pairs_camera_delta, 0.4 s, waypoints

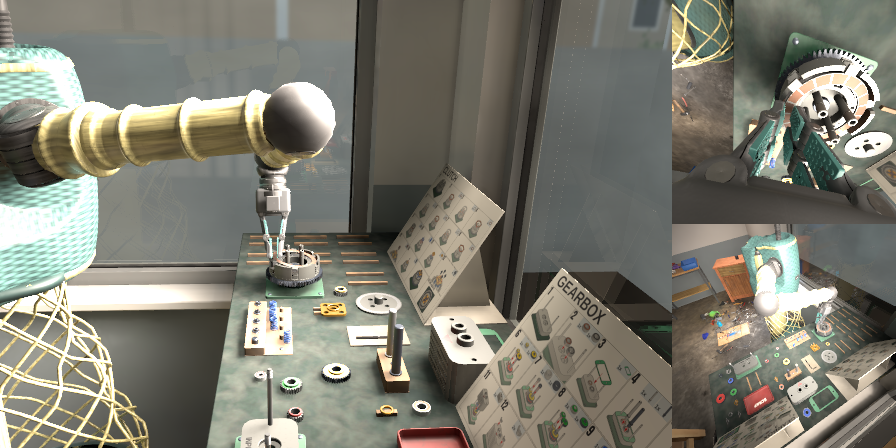R -148 63 1420, 2 100 4, 100 -2 9, 11. Base. Camera 640, 3 -94 -33

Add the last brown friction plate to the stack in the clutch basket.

position x=+0 y=+0 z=+0 grip=+10
